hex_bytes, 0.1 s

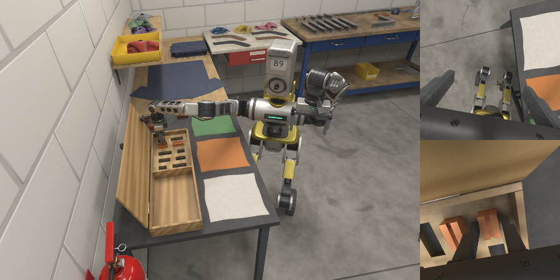R -321 925 1202, 0 100 0, -16 0 99, 36. L 340 625 831, 0 100 0, -96 0 29, 110. Base. Camera 1793, -3 62 78, 100 5 0

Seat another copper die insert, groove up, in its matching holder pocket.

7FB80E76E800800800957800800800800800800000800800800
